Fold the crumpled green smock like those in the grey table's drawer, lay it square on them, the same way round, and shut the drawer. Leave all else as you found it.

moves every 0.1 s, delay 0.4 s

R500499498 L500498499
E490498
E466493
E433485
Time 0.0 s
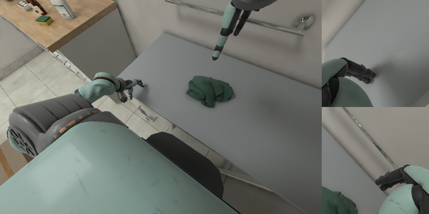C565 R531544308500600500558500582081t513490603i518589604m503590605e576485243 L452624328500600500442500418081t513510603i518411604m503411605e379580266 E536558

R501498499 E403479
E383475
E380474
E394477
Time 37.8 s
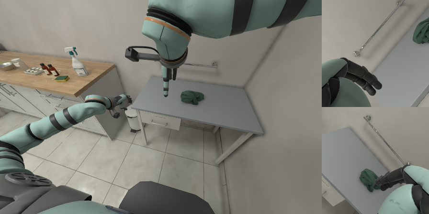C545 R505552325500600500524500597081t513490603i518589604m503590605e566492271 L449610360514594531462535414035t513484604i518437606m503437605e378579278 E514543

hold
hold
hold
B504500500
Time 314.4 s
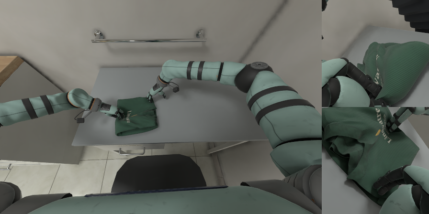C559 R495628336517599504404517478069t512498605i517580605m504579606e570559308 L445630308524597500403524501000t512471605i518458605m502459606e372557261 E497552

R505491501
R505491501
R506491501
R506491501
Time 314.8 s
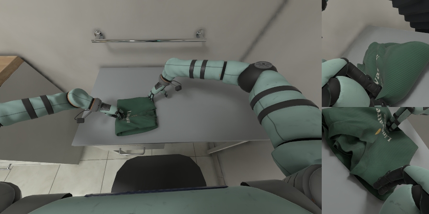C559 R497626337517598504404517478070t512498605i517580605m504580606e572558307 L445630308524597500403524501000t512471605i518458605m502459606e372557261 E497552

R504492500
R502495499
hold
hold
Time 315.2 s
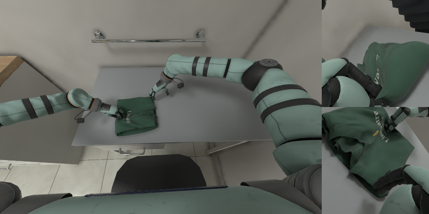C559 R499623338517598504404517478070t512498605i517580605m504580606e574556307 L445630308524597500403524501000t512471605i518458605m502459606e372557261 E497552

R504495499500502502500t500503500i500496500m500497500 Lt504469485i497519490m503510494
R507491498501505503500t500509500i500490500m500491500 L500498499t502482493i499507497m502500498
R510489497501507504500t500511500i500488500m500489500 Lt501506499i500487501m501483501
R511487497501507505500t500511500i500489500m500489500 L500497498t500519500i500477501m502474500
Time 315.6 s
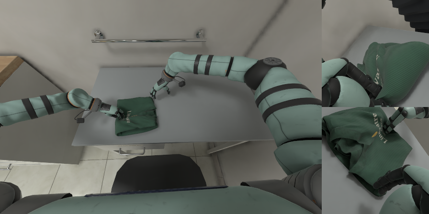C559 R500621338517598504404517478070t512498605i517580605m504580606e574555307 L445630308524597500403524501000t512471605i518458605m502459606e372557261 E497552

R511487497501508506500t500504500i500495500m500495500 Lt500522499i499475499m501479499
R512487496501509506500t500503500i500497500m500496500e521492492 L500497499500501500500t500516499i499481498
R513486496501510506500t500503500 L499496500t500506499i499492499m501494499
R514486497501510507500t500504500i500497500 L498494499t500501500i500498500
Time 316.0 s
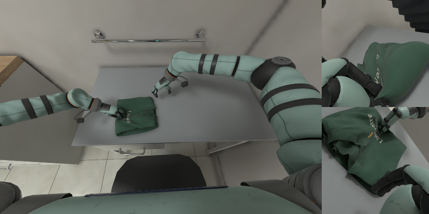C559 R502618338513599504402514484055t513505605i517572605m504573606e580554306 L445629308524597500403524501002t512470605i518456606m502455606e372557261 E497552

R514488496501510507500t500501500i500499500 L498489498m500498500
R512490496501509506500t500502500i500498500m500498500 L498484499
R512492496501509506500t500501500i500501500m500500499 L498482499
R512492497501509506500 L498482499
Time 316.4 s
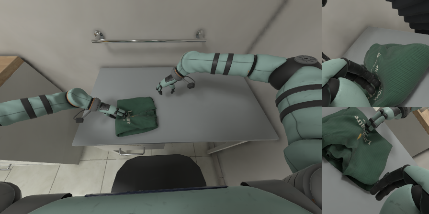C559 R507613337505600505400505498043t513510605i517566605m504567606e590551302 L444629308525597500403525502045t513490604i517432605m503434605e372557261 E497552

R512492497502509506500m500501500 L498482499
R512492496502509506500 L499482500500499500500
R512495496501509506500 L499482507500494501500
R512497496501509506500 L500482514499490501500
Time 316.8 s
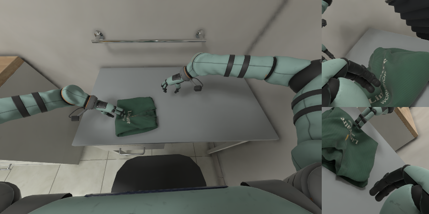C559 R512609336496600507401495513039t513513605i517564605m504565605e599549297 L443623308524597500403524502045t512490604i518432605m503432605e371553260 E497552

R512498496501509506500 L501482517499488501500
R511498497501509506500 L501482518500487501500
R511499496501509506500 L500482517500487500500
R511499496501508506500 L500483517500487500500
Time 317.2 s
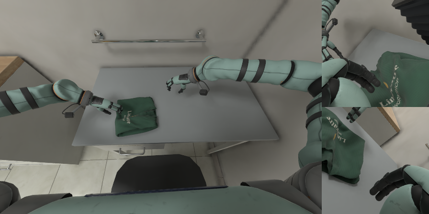C559 R517606335487599510405485527040t513513605i517565605m504566605e607547292 L442616309524597501403524498045t512490604i518432605m503432605e370549258 E497552

R509499497501506505500 L503488520500487501500
R506499498501505503500 L506494522500486502500
R504501498501504502500 L506496522500485501500
R504501498501503503500 L507496522500485501500
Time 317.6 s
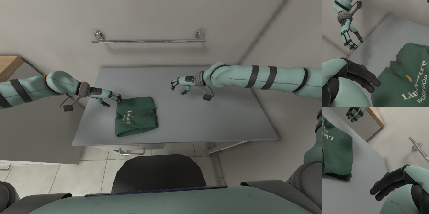C559 R522606334480597514411476539040t513513605i517566605m504566605e613548285 L442608317522597504405523479045t512490604i518432605m503432605e370545259 E497552

R505500497501503503500 L507496522500485501500
R505499497501504502500 L507496522500485501500
R505500497500504502500 L506495522500485501500
R504500498500504503500 L509496520499487500500e516485521
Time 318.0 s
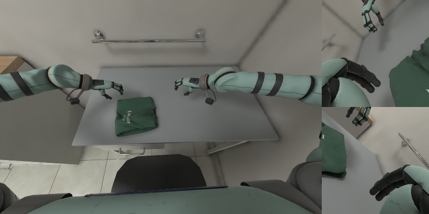C559 R525606333476596517416471546040t513513605i517566605m504566605e616551281 L444605327520598507411521459045t512490604i518432605m503432605e372542263 E497552

R503500499 L517500512498492499500e526466527
R503500499501502501500e499500500 L508498510499492500500e539443528
R503499498501502501500e501502498 L495494512501491502500
R502499497500502501500 L493494512502491503500
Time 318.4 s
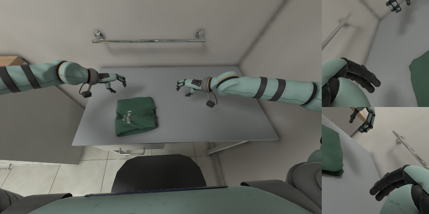C559 R527607333473594519420467550040t513513605i517566605m504566605e618553278 L447604338516598511422519440045t512490604i518432605m503432605e376538270 E497552

R502499497500502502500 L500495514501490502500
R503500498501503502500 L503497519499487502500
R503500499 L503498515499490502500
R501499499500501501500 L502498506500495501500
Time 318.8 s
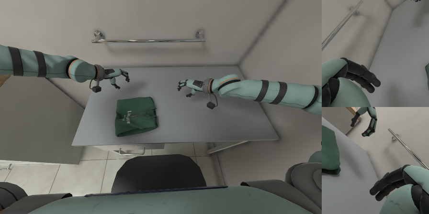C559 R528607332472594521423465553040t513513605i517566605m504566605e619554276 L449604344515598512431519430045t512490604i518432605m503432605e389519279 E497552

hold
L499499498
hold
hold
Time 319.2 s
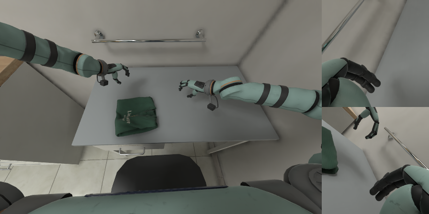C559 R529607332470593523426463556040t513513605i517566605m504566605e620557273 L450602351510599513442517420045t512490604i518432605m503432605e404509286 E497552

hold
R499499499
hold
hold
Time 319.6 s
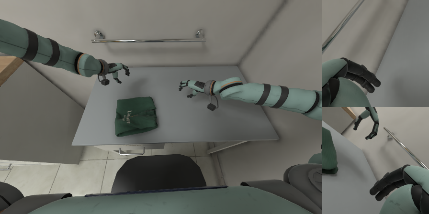C559 R529607332470593522426462556040t513513605i517566605m504566605e621557273 L450602352510599514444517419045t512490604i518432605m503432605e406508286 E497552

hold
B499502499
R499498499 B497506494
R498498498 B493512488
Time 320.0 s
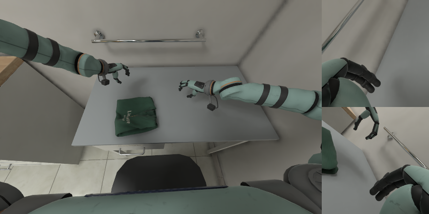C559 R529607332470593522426462556040t513513605i517566605m504566605e621557273 L450602352510599514444517419045t512490604i518432605m503432605e406508286 E497552

B489518483
B486524478
B484530473
B481536468
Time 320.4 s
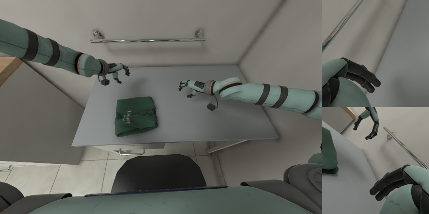C559 R528608332470593522426462556040t513513605i517566605m504566605e620557274 L450602351510599514443517419045t512490604i518432605m503432605e405508286 E497552

B478541463
B476545459
B474549455
B472553452
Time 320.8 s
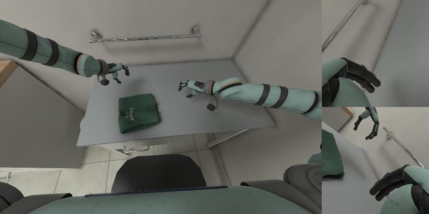C559 R528607332470593523426462556040t513513605i517566605m504566605e621558276 L450602351510599514444517419045t512490604i518432605m503432605e406508286 E497552

B471556449
B470558447
B469560445
B468562444
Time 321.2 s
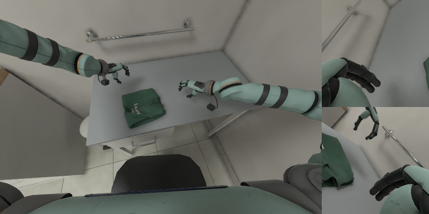C559 R528607332470593522426462556040t513513605i517566605m504566605e622557277 L450602351510599514443517419045t512490604i518432605m503432605e407508286 E497552

B467563443
B468562443
B468562444
B468561445
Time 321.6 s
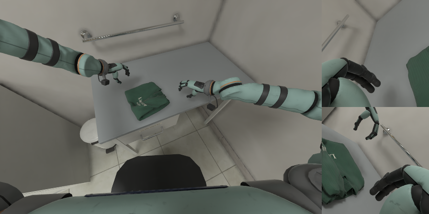C559 R528607332470593522426462556040t513513605i517566605m504566605e622557279 L450602352510599514443517419045t512490604i518432605m503432605e407508287 E497552

B469559447
B471556449
B473553451
B474550455
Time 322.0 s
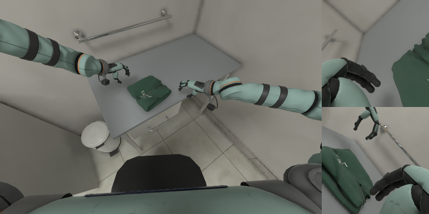C559 R529607332470593523426462556040t513513605i517566605m504566605e622557279 L450602352510599514444517419045t512490604i518432605m503432605e407508287 E497552

B476546459
B478541463
B480536467
B483530471
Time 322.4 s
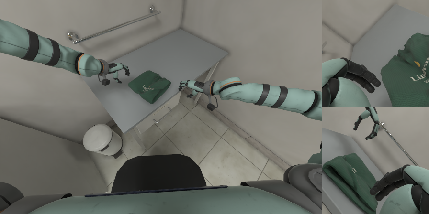C559 R529607332470593523426462556040t513513605i517566605m504566605e622558278 L450602352510599514444517419045t512490604i518432605m503432605e408508287 E497552

B486525477
B490519483
B493513488
B496507493
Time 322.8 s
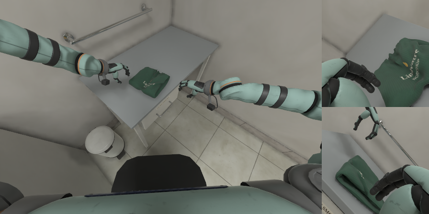C559 R529607332470593523426463556040t513513605i517566605m504566605e622558277 L450602352510599514444517419045t512490604i518432605m503432605e407508287 E497552

hold
hold
hold
hold
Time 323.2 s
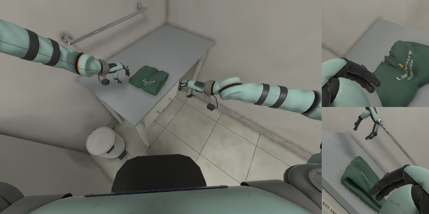C559 R529607332470593523426463556040t513513605i517566605m504566605e621557275 L450602352510599514444517419045t512490604i518432605m503432605e407508287 E497552

hold
R498511499502500502500
R498525500503500504500
R499530500504499505500
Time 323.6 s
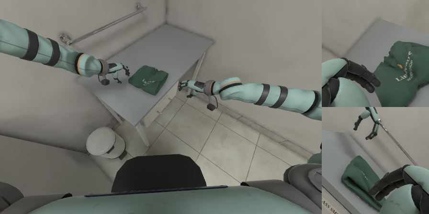C559 R528608332470593522426462556040t513513605i517566605m504566605e620557273 L450602352510599514444517419045t512490604i518432605m503432605e406508286 E497552

R499530500504499505500
R498530499504500505500
R497529499504500505500
R497529499504500504500
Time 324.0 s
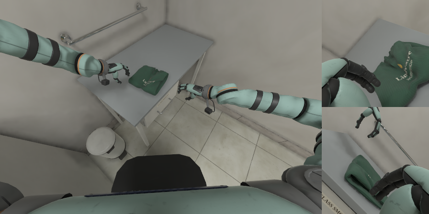C559 R528615333466591525428458555040t513513605i517566605m504566605e620564272 L450602352510599514444517419045t512490604i518432605m503432605e406508287 E497552

R497528501504500504500
R495526503503500504500
R491524505503500503500
R490523506503500503500
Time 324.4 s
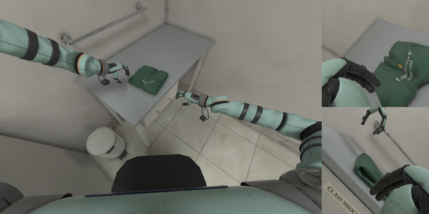C559 R527629333459586530431449551040t513513605i517566605m504566605e617578268 L450602352510599514444517419045t512490604i518432605m503432605e406508286 E497552

R490522506502500503500
R489521507502500503500
R489521507503501503500
R490522507503501503500
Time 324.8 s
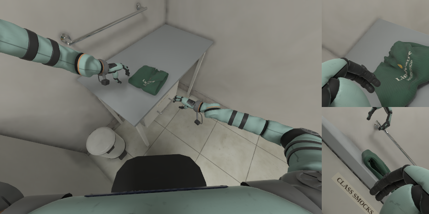C559 R524641335454582534434443548040t513513605i517566605m504566605e612588266 L450602352510599514444517419045t512490604i518432605m503432605e406508287 E497552

R491521506502500502500
R492516505501500501500
R492511504
R493508505
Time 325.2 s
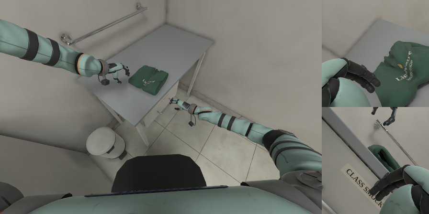C559 R519651339450578537437438546040t513513605i517566605m504566605e604597268 L450602352510599514444517419045t512490604i518432605m503432605e406508286 E497552

R493508504
R493508504
R493508504
R493508504
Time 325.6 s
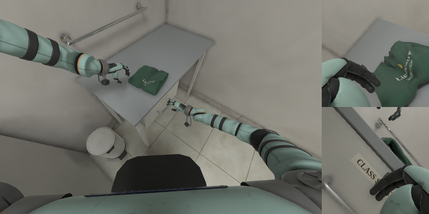C559 R515658341448577538438436545040t513513605i517566605m504566605e596601270 L450602352510599514444517419045t512490604i518432605m503432605e406508286 E497552

R494509504
R493509504
R494508504
R497503502
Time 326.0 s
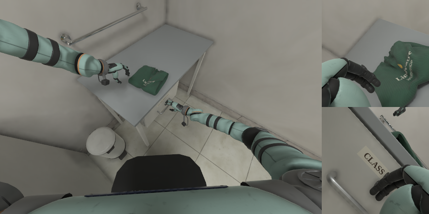C559 R512663344448577538438436545040t513513605i517566605m504566605e591603272 L450602352510599514444517419045t512490604i518432605m503432605e406508286 E497552

R499500500
hold
hold
R499498500t500503500i500497500m500497500
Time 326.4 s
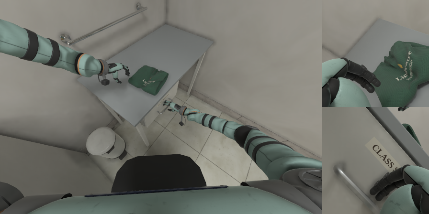C559 R510667346448577538438436545040t513513605i517566605m504565605e584605275 L450602352510599514444517419045t512490604i518432605m503432605e406508286 E497552

Rt500505500i500495500m500495500
Rt500505500m500495500
R500499500t500505500i500495500m500495500
Rt500505500i500495500m500495500
Rt500505500i500495500m500495500
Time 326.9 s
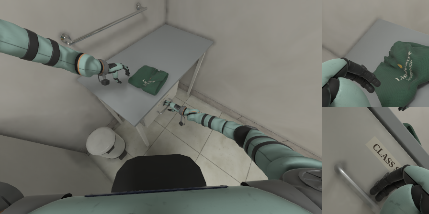C559 R510667346448577538438436545038t513514605i517565605m504564605e584605275 L450602352510599514444517419045t512490604i518432605m503432605e406508287 E497552

Rt500505500i500495500m500495500
Rt500505500i500495500m500495500
Rt500505500i500495500m500495500
Rt500506500i500495500m500495500
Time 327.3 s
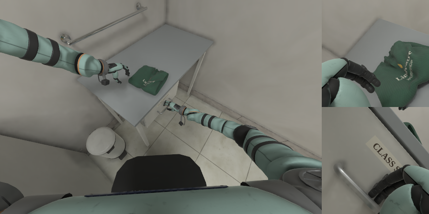C559 R509667346448577538438436545026t513519605i517559605m504558605e584605275 L450602352510599514444517419045t512490604i518432605m503432605e406508286 E497552

Rt500506500i500494500m500495500
Rt500506500i500494500m500495500
Rt500506500i500494500m500495500
Rt500506500i500494500m500495500
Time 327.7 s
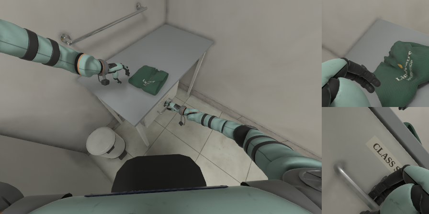C559 R509667346448577538438436545015t513525605i517553605m504552605e584605275 L450602352510599514444517419045t512490604i518432605m503432605e406508286 E497552

Rt500504498i500498499m500499499
Rt501512495i500493496m500498498
Rt502522489i499487493m500496496
Rt503527486i499484492m500493496
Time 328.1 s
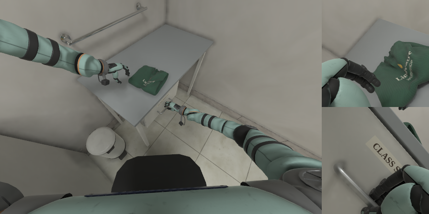C559 R509667346448577538438436545002t513531605i517546606m504546605e584605275 L450602352510599514444517419045t512490604i518432605m503432605e406508286 E497552

Rt503525487
hold
Ri500485492
hold
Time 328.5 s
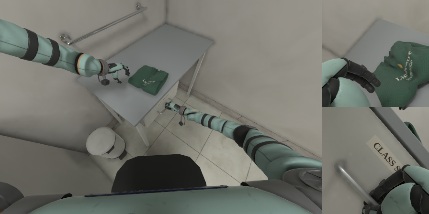C559 R510668346449577538438436545000t513535604i517543604m504543603e583605275 L450602352510599514444517419045t512490604i518432605m503432605e406508286 E497552

Rt504525487
R502495497
R505495496
R506495495
R508494494
R509493493
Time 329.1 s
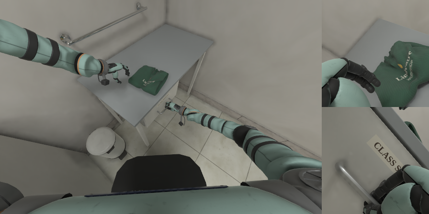C559 R509668346448577538438436545000t512535604i517542604m503540602e583605275 L450602351510599514444517419045t512490604i518432605m503432605e406508286 E497552

R510493492
R513494490501501501500
R517494487501501502500
R520495485501500502500
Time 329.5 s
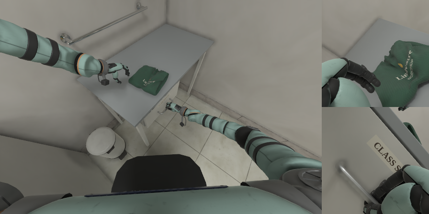C559 R511668344449577538438436545000t513536604i516543604m503541603e586605273 L450602351510599514444517419045t512490604i518432605m503432605e407507285 E497552

R520495485
R520495486501500501500
R520496486
R519496486
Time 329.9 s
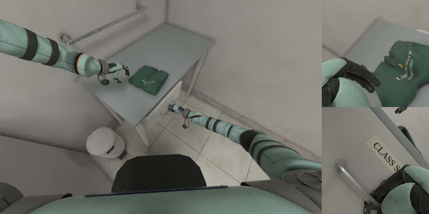C559 R516668340448576539439435546000t513536604i516543604m503541603e589605270 L450602351510599514444517419045t512490604i518432605m503432605e406507285 E497552

R520496486
R520496485
R521496485
R520496486
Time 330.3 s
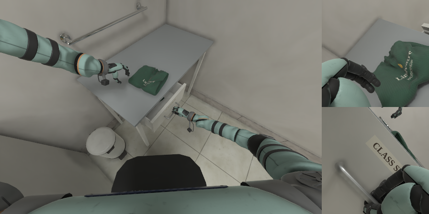C559 R523668335447575540440434545000t513536603i517543604m503541603e595605265 L450602351510599514444517419045t512490604i518432605m503432605e406508286 E497552

R520496486
R520497486
R520497486
R520497486
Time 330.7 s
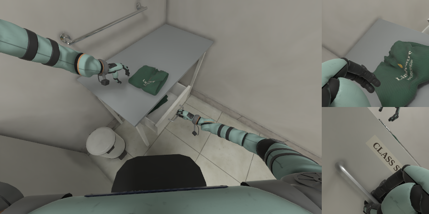C559 R530668330447575539440434545000t513537603i517543604m503541603e601603261 L450602351510599514444517419045t512490604i518432605m503432605e406508286 E497552

R520497486
R521497486
R521497486
R520498486
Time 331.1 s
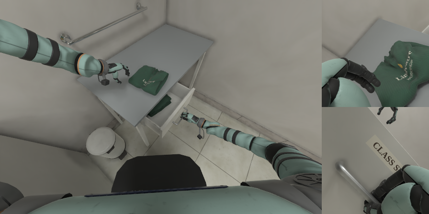C559 R537668325447575540440434545000t513537603i517543604m503541603e606601257 L450602351510599514444517419045t512490604i518432605m503432605e406508286 E497552

R520498487
R521498487
R521498486
R521498486
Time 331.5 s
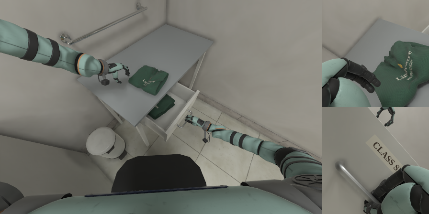C559 R544668320447575540440434545000t513537603i517544605m503541603e610599253 L450602352510599514444517419045t512490604i518432605m503432605e406508286 E497552

R520498487
R521498487
R521498486
R521499486
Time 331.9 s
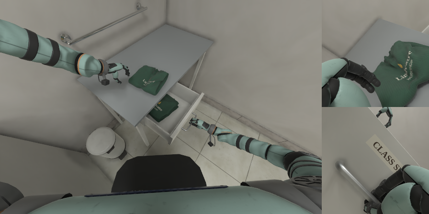C559 R551668315446575540440433545000t513538603i517544605m503541603e614597249 L450602352510599514444517419045t512490604i518432605m503432605e406508286 E497552

R521499487
R521499487m501495497
R521499487
R520499486
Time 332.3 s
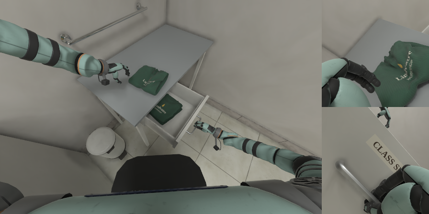C559 R558669310446575540440433545000t513538603i517544605m503541603e617594245 L450602352510599514444517419045t512490604i518432605m503432605e406508287 E497552

R520499487
R518499489
R515499490
R514499491
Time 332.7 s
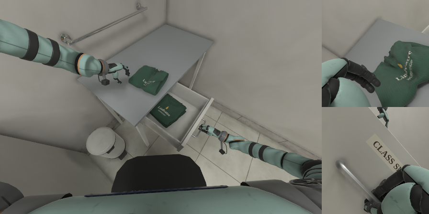C559 R565669305446575540440433545000t514539603i517545605m504542603e619592242 L450602352510599514444517419045t512490604i518432605m503432605e406508287 E497552

R513499492
R510499494
hold
hold
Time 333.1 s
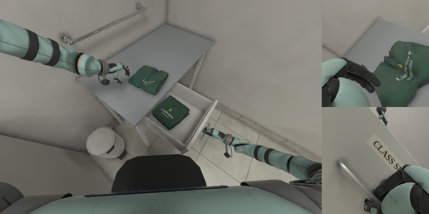C559 R570669301446575540440433545000t514539603i517545605m504542603e621590240 L450602352510599514444517419045t512490604i518432605m503432605e406508287 E497552

hold
R506499497
R508499496
R509499495
R509499495
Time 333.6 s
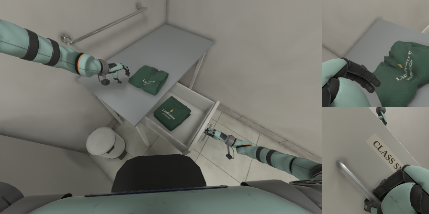C559 R572669299446575540440433545000t514539603i517545605m504542603e621589239 L450602352510599514444517419045t512490604i518432605m503432605e406508287 E497552

R509499495
R509499495
R510499495
R510499495
